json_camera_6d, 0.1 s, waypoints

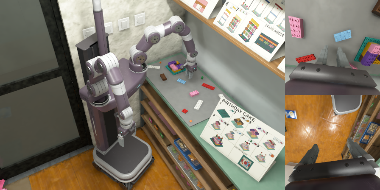R -85 248 1551, 1 71 70, 61 -56 56, 94. L 351 -145 2037, 2 70 71, -47 -62 62, 31. Base. Camera 2231, -2 -71 -70
{"right": {"position": [-0.085, 0.248, 1.551], "rotation": [-0.792, -0.421, 0.442, 0.610, -0.563, 0.557], "gripper": 0.094}, "left": {"position": [0.351, -0.145, 2.037], "rotation": [-0.883, 0.344, -0.319, -0.469, -0.624, 0.625], "gripper": 0.031}, "base": [0.000, 0.000, 0.000]}

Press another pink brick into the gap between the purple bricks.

{"right": {"position": [-0.085, 0.248, 1.551], "rotation": [-0.792, -0.421, 0.443, 0.611, -0.564, 0.556], "gripper": 0.094}, "left": {"position": [0.376, -0.083, 1.986], "rotation": [-0.877, 0.352, -0.327, -0.480, -0.613, 0.627], "gripper": 0.031}, "base": [0.000, 0.000, -0.001]}
